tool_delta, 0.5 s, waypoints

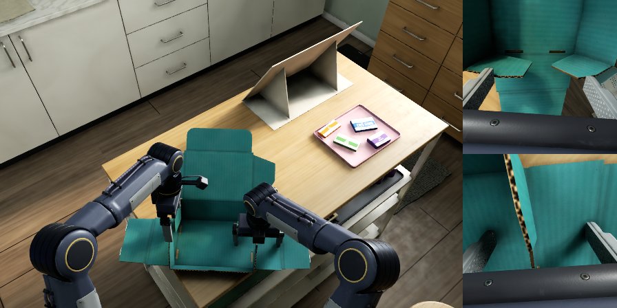R 70 1053 533, 0 100 0, 100 0 -4, 109. L -165 965 554, -1 98 -18, -7 -18 -98, 110. Base. Camera 1928, 0 77 63, 100 0 0

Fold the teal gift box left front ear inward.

R500501506497500501501 L500519519507500501474 B500500500
